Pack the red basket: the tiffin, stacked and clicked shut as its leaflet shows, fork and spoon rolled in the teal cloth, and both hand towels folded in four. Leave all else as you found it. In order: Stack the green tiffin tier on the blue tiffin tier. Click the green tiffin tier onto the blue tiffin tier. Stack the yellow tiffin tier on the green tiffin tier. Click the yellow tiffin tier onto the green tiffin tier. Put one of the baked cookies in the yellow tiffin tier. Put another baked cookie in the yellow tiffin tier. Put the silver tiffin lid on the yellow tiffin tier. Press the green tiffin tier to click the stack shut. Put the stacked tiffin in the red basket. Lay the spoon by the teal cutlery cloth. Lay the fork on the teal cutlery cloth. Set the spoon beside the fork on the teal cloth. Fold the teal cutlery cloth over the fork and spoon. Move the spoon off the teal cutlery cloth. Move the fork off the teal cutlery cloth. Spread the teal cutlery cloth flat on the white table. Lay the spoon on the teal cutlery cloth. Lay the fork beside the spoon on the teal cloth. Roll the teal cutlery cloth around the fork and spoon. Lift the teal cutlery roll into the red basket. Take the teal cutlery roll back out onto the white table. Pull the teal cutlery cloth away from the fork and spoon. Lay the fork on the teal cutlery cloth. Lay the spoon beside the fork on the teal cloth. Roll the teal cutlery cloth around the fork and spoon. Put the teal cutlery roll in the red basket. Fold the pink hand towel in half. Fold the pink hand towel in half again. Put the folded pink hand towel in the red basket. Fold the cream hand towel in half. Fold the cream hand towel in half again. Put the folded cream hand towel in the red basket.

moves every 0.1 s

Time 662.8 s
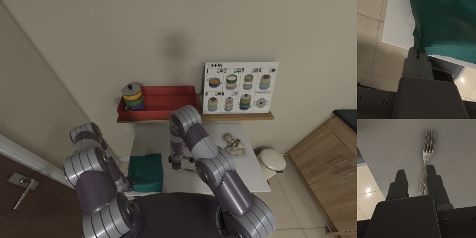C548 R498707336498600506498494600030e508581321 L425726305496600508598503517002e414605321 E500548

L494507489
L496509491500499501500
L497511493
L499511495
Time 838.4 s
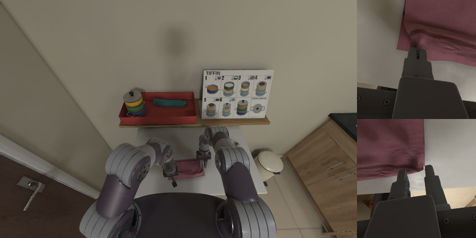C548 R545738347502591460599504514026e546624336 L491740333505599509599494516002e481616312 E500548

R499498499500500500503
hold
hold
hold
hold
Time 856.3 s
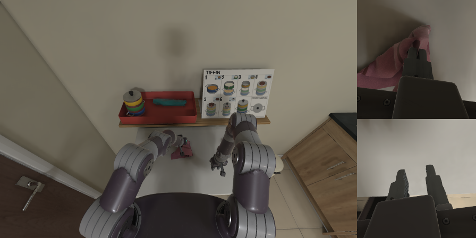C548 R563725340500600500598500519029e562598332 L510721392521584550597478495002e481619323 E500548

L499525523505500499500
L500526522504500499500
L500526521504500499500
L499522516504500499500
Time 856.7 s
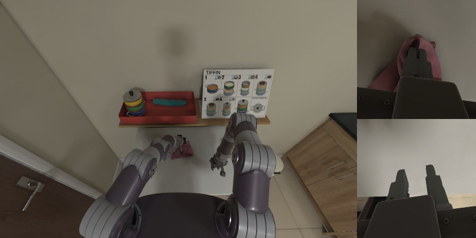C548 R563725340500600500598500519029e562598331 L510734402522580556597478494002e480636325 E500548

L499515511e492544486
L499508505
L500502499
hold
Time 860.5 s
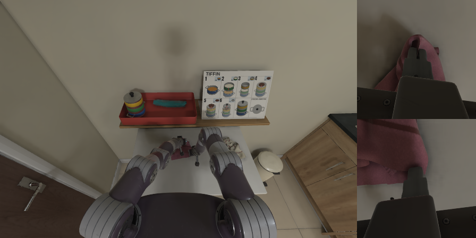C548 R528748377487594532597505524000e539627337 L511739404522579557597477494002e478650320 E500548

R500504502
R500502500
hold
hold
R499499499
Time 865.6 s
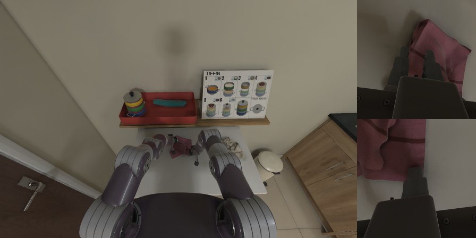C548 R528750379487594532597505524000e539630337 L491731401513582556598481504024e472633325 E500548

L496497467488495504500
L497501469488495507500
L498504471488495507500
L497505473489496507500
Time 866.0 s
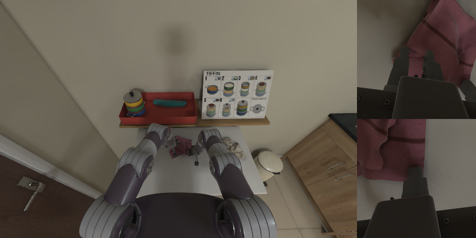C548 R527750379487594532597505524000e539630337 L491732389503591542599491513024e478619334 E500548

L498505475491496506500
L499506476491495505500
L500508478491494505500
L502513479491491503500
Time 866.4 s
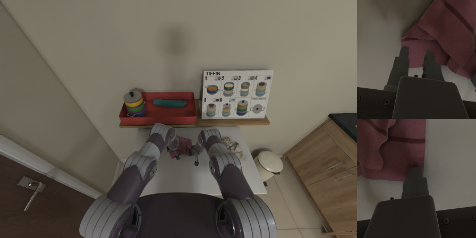C548 R527750379487594532597505524000e539630337 L491734382495595532598499520024e483619334 E500548

L504516480492489500500
R499500498 L504516484494489498500
L503514489496491498500
R500501498 L502509493497495499500
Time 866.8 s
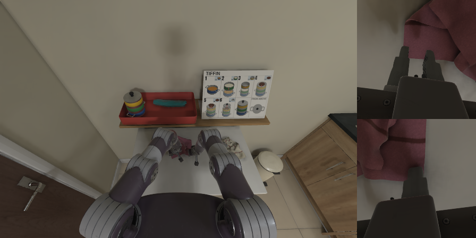C548 R527750379487594532597505524000e538630337 L493742375492597522594500535024e485625332 E500548

hold
hold
hold
L500502500
L500505500501499500500
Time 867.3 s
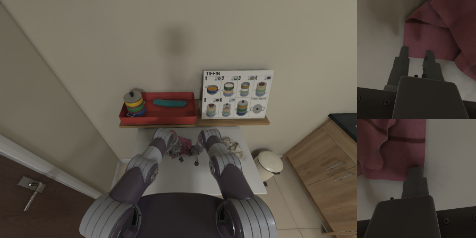C548 R527750379487594532597505524000e539630337 L493743375492597521594500535024e485626332 E500548

L499509500501498500500
L499511501500498500500
L499510501500498500500
L500507501
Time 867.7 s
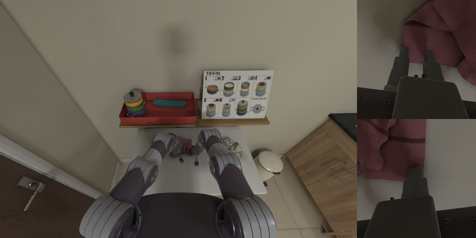C548 R527750379487594532597505524000e539630337 L493747376491597521593500538024e484632330 E500548

L500503500501499500500
hold
hold
R500500498
L500499499
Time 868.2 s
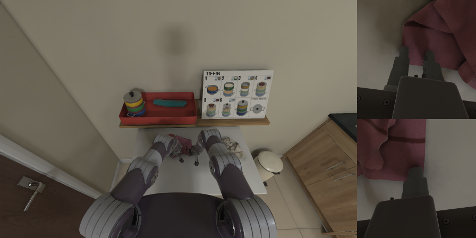C548 R527750379487594532597505524000e539630337 L493748376491597521592500539024e484633330 E500548

hold
R500501498 L500500499
L499502499
L499502500
L500502500
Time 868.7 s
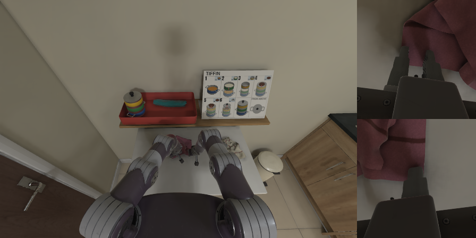C548 R527750379487594532597505524000e539630337 L493749376491597521592500539024e484634330 E500548

L500502500
L499502499500500500493
L499502499
hold
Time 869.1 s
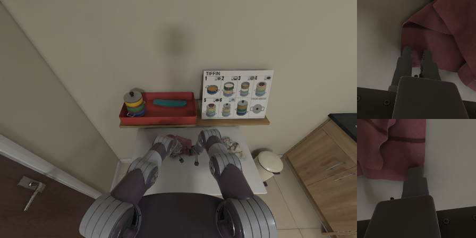C548 R527750379487594532597505524000e539631337 L493749377491597521592500539017e484635330 E500548

hold
L499502498500500500496
hold
hold
hold
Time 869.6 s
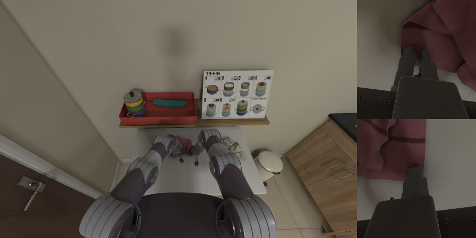C548 R527750379487594532597505524000e539631337 L493749377491597521592499539013e484635330 E500548

L499502498500500500493
L499502498500500500493
L499502498500500500495
hold
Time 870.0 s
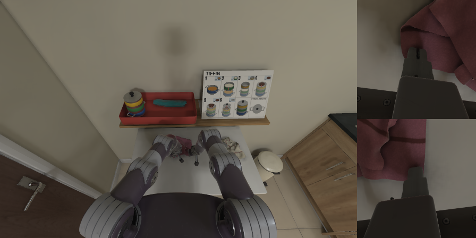C548 R527750379487594532597505524000e539631337 L493749377492597521592499539003e484635330 E500548

hold
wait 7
L495499498499502501500
L490496496499504501500
L485494496500507500500
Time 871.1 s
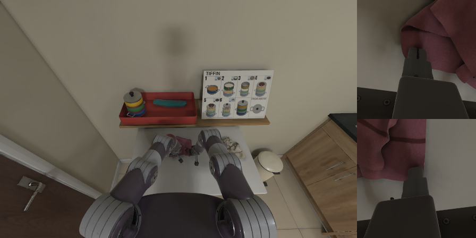C548 R527750379487594532597505524000e538630337 L491749376492597521593500536002e483634331 E500548

L482493496500508500500
L479495494499508500500
L478498495499508500500
L477499496500508500500
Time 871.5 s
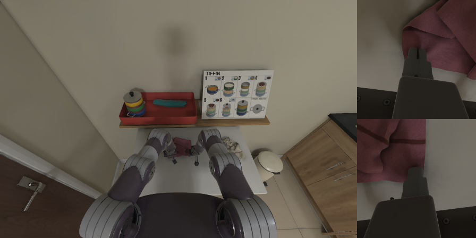C548 R527750379487594532597505524000e539630337 L483747375494598521597500525002e477629334 E500548

L477500497500507500500
L481500498500506500500
L486501497500505501500
L492500498
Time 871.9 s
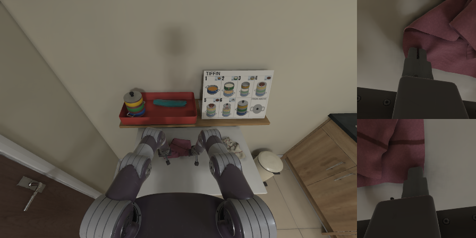C548 R528750379487594532597505524000e539630337 L475748374496598522599500517002e472628335 E500548

hold
hold
hold
hold
L499499498
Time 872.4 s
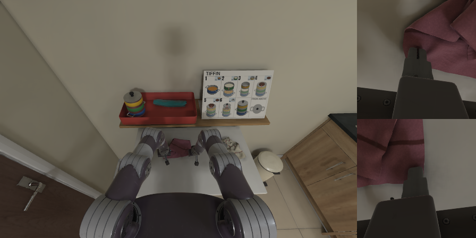C548 R527750379487594532597505524000e539630337 L474748374496597522599501516002e471628335 E500548

L498498498
L496498498500501499500
L495499498
L495499498500501499500
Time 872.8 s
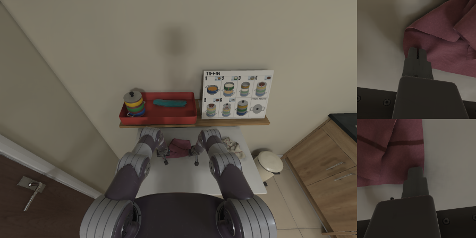C548 R527750379487594532597505524000e539630337 L473747375497598522599500515002e470627336 E500548

L495499498
L496498498500501500500
hold
L499499498
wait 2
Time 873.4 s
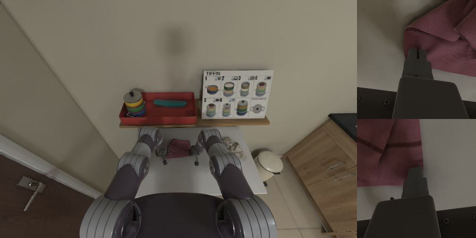C548 R528750379487594532597505524000e539630337 L471747374497598522599500514002e468627336 E500548

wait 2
R500498498500500500510
R500496497500501500509
R500494498501502499500
R499493497501502499504
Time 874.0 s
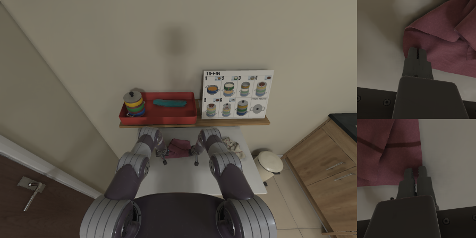C548 R527749378488594532597504523008e538629336 L471747374497598522599500514002e468627336 E500548

R498493498500502499500 L500499498501500500500
R498495499500502498509
R497497501500503497500
R495499501499504497503
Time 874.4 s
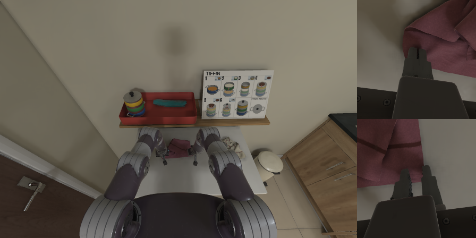C548 R527747378491594533598502520019e536627336 L471747374497597522599500514002e468627336 E500548

R495499502500504498500
R496500501500503499500
R497502501
R498503500
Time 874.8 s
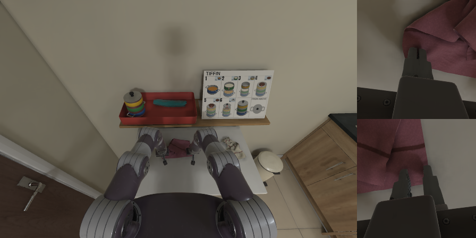C548 R525747379495594533599500515022e534628336 L471747374497597522599500514002e468627336 E500548

hold
hold
hold
R499501498500500499500
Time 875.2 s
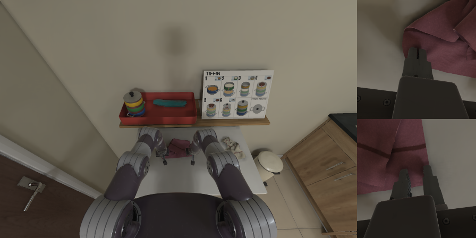C548 R524748379494594533599500515022e533629335 L471747374497597522599500514002e468627336 E500548

R498502498499500499500
hold
hold
hold
hold
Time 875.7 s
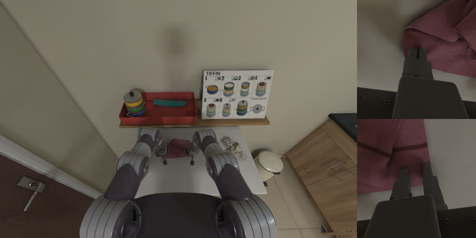C548 R524749379495595532599500515022e533630335 L471747374497597522599500514002e468627336 E500548

R500500499
R500501499
R500501499
R501501499
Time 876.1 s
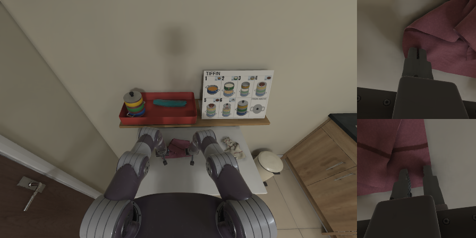C548 R524750379495595532599500515022e533630335 L471747374497597522599500514002e468627336 E500548

R501501499
R500501500500500500495
hold
R499502499500500500495
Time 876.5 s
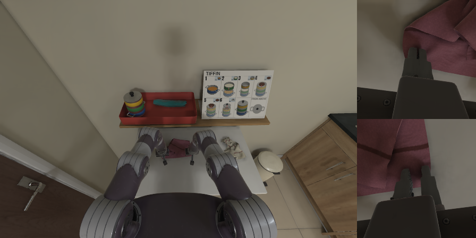C548 R524750380495595532599500515017e533631336 L471747375497597522599500514002e468627336 E500548

R498501498
R498501498500500500494
R497501498500500500494
R497501498500500500495
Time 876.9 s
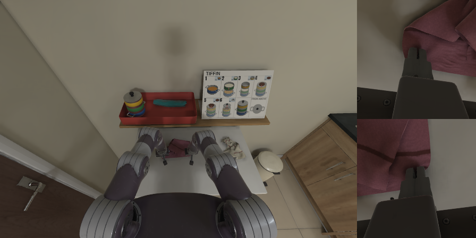C548 R522750380495595532599500515002e532631335 L471747375497597522599500514002e468627336 E500548

hold
hold
R500502497
hold
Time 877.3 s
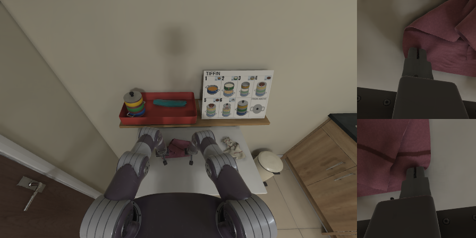C548 R522750380495595532599500515002e531631335 L471747375497597522599500514002e468627336 E500548

hold
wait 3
R500498496 L499496496501500501500
R500494494500501501500 L500492495502501501500
R500490493 L501490494503501501500
